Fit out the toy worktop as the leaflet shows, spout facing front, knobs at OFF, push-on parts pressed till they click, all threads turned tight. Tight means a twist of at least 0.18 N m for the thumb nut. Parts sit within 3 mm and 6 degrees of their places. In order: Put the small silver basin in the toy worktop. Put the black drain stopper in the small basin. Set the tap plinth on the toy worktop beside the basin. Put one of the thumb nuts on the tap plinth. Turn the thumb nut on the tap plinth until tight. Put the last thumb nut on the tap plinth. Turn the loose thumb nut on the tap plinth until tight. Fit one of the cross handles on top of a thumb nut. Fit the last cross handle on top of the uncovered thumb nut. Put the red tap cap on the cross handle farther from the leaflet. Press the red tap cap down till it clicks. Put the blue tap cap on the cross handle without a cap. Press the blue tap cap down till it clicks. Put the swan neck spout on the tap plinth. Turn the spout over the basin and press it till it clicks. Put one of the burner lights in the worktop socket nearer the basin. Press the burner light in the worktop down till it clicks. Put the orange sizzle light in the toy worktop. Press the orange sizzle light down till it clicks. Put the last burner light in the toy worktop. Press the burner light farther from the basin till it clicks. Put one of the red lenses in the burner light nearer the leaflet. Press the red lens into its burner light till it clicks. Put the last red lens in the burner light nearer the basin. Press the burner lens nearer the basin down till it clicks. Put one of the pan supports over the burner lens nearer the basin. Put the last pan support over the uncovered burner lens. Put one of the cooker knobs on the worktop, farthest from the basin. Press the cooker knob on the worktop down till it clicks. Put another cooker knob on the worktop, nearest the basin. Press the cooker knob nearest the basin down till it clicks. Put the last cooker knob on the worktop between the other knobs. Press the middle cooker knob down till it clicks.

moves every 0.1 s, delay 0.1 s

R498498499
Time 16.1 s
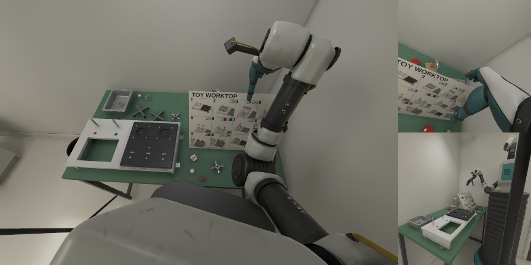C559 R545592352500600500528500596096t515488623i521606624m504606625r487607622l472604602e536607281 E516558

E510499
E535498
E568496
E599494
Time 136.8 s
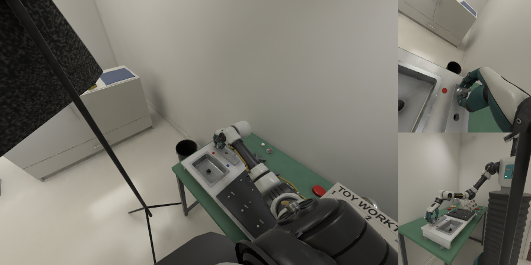C544 R528665392498600500467500595023t515529624i524565625m506567625r490543556l478542550e560622292 E470544

R501498498499558499500
R501498498499562499500
R501498498499563499500
R501498497498563499500
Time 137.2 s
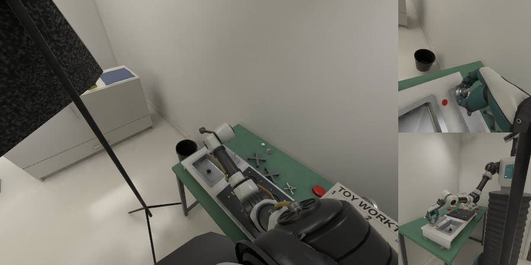C544 R528665392497600500544501590023t516528624i524566625m506567625r490543556l478542550e541627292 E470544

R501498497498563499500
R501498497498561499500
R501498497498557499500
R501498496498551499500
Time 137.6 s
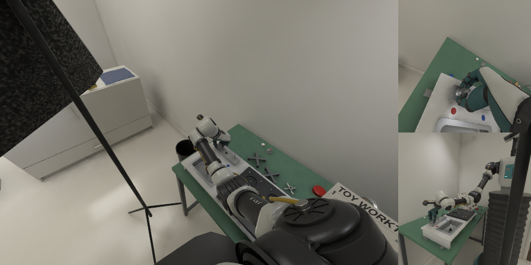C544 R528665392497600500595503531023t517527625i523565625m506566625r490543556l478542550e524618305 E470544

R500497496499535499500t497513496m500492497
R500497495499517499500
hold
hold
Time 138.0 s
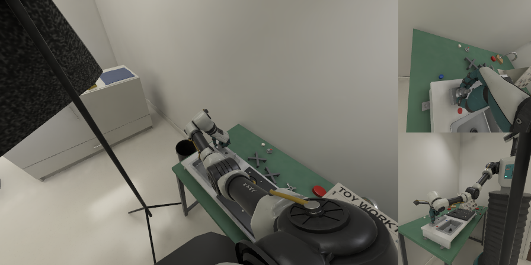C544 R528665392498600501600502501024t516526625i523564625m507565625r490543556l478542550e519610311 E470544

R500497497500500500500
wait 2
Rt497515496i499495499
Rt497513496m500493497
Rt499506499i500498500m500497499
Rt500499500i500501500m500501500
Rt500497500i500503500m500503500
Rt500496500i500505500m500505500
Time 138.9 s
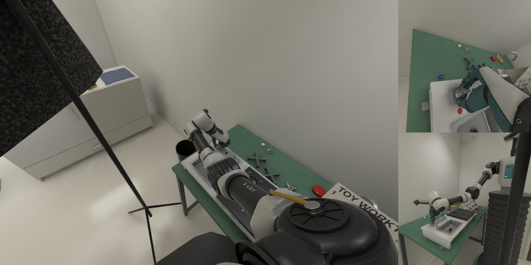C544 R529665392498600501600502501027t517524625i524566625m507567625r490543556l478542550e519610311 E470544

Rt499488499i500513500m500512500r500499502l500500502
Ri500512500m500511500r500498506l500499503
R499498500t499493500r500499505l501498506
Rr500499503l500499503
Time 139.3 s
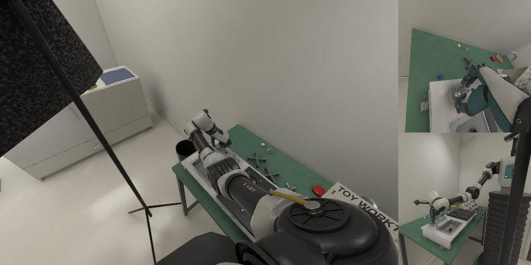C544 R528665392498600500600502501050t516514624i524579625m507578625r490541560l478540554e519610312 E470544

Rr500498504l501498503
Rl501499503
R505498500500500499500l501499503
R513498503500500498500r500500502
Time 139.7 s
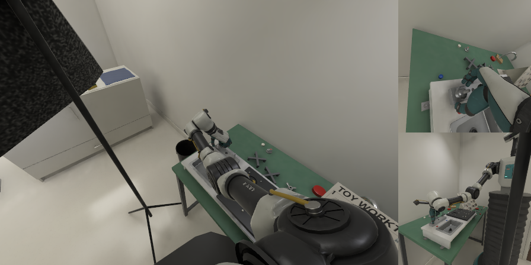C544 R529665392498600500600502501051t515514625i524579625m507579625r490539564l479539558e519610312 E470544

R517498508500495498500l500500501
R515498513500489499500r500501501l500500501
R514498512500484499500r500501501
R516498509500483499500t500506499
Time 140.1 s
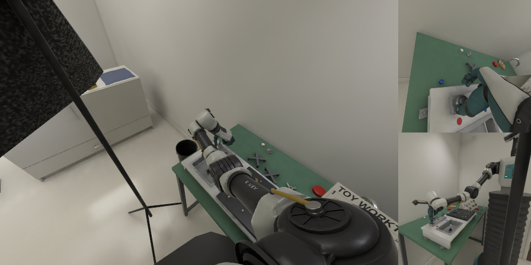C544 R534665397500600500599500513057t516508625i524579625m507579625r490540566l479539559e522609313 E470544

R516498502500482500500t499509499
R516498497500482500500t497511499
R511499490500482500500t494510499
R506499485500482499500t489508499
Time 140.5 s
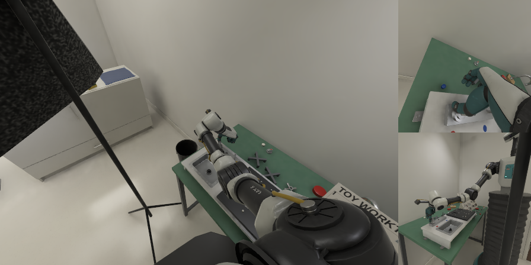C544 R540664397500600500594500535047t522518624i524579625m507579625r490540566l479539559e530616307 E470544

R497499484500482499500t488502500
R489498487500482500500t493498500
R484498493500482500500t500495501
R482499497500482500500t503495501
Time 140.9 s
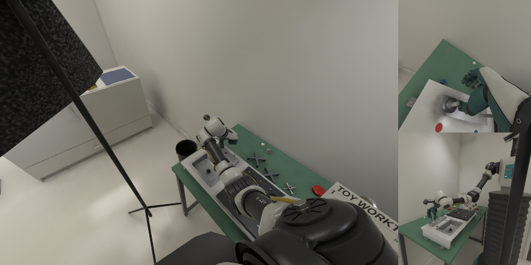C544 R537664394500600500583500556046t511519624i524579625m507579625r490540566l479539559e534622301 E470544

R482499503500483500500t504495501
R481499509500483501500t506495501
R484498514501483501500
R488498518501483500500t508500500
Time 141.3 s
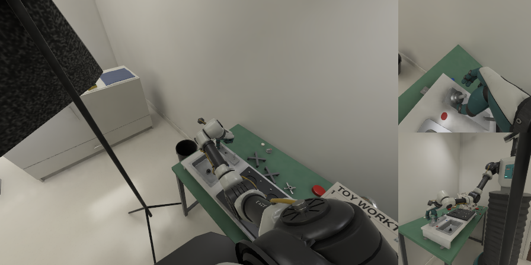C544 R530665396500600500567500574054t512510624i524579625m507579625r490540566l479539559e533623300 E470544

R495498519501483500500t507503500
R501498519501483500500t505505500
R508498514500483500500t502507500
R511497509500483500500t499506500
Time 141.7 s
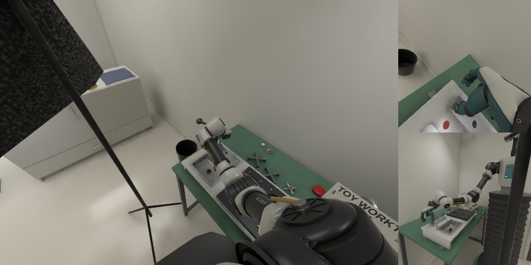C544 R530665403500600500549500587054t521511625i524579625m507579625r490540566l479539559e536621302 E470544

R513497501500483500500t497506500
R512497495501482500500t493505499
R510498489500482499500t490501499
R506499484500482499500t488496500
